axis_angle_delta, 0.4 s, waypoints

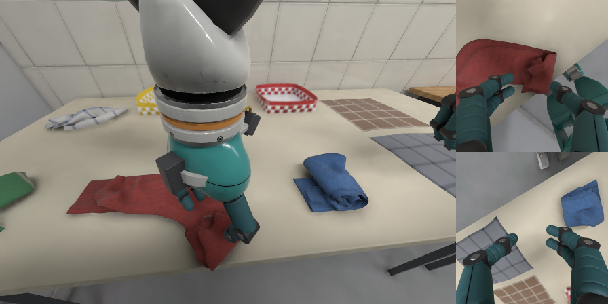R 367 -355 927, 0 -1 -100, 33 94 -1, 45, tips 0 -32 146, 12 30 147, -12 30 147. L 303 24 845, 3 4 -100, -66 -75 -6, 56, tips 0 37 146, 12 -36 146, -12 -36 146. Base. Head 0 40. Camera 193 0 1050, 77 0 -64, 0 -100 0

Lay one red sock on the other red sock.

right position: 0.0 0.0 0.0; gripper: 4.5; thumb: 0.0 0.0 0.0; index: 0.0 0.0 0.0; middle: 0.0 0.0 0.0
left position: -2.6 -2.9 -3.6; rotation: -0.74 0.67 0.00 1.5; gripper: 5.6; thumb: 0.0 0.1 0.0; index: 0.0 0.0 0.0; middle: 0.0 0.0 0.0
base: 0.0 0.0 0.0
head: -0.1 0.0
